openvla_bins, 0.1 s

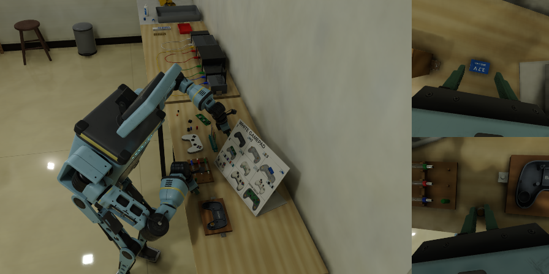R -51 271 1754, 33 59 73, 47 57 -67, 19. L 139 -12 2064, 36 66 65, 21 63 -75, 68. Base. Camera 1364, 2 -77 -64

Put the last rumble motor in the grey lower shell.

132 122 118 128 130 131 30 128 128 128 128 128 128 157 128 128 128
